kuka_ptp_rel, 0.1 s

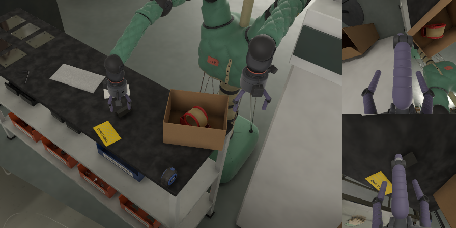R joints 2 66 10 37 -22 68 109, 729 -198 69, 0 0 -100, -97 22 0, 76. L joints 6 39 -7 60 -20 85 7, 630 346 352, 0 0 -100, 20 -98 0, 102. Torso joints 346. Camera 1441 617 1223, -53 -39 -75, -60 80 1

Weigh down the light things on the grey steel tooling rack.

R: PTP_REL {A1 0.32, A2 0.01, A3 0.83, A4 0.49, A5 -0.27, A6 -1.84, A7 -0.22}
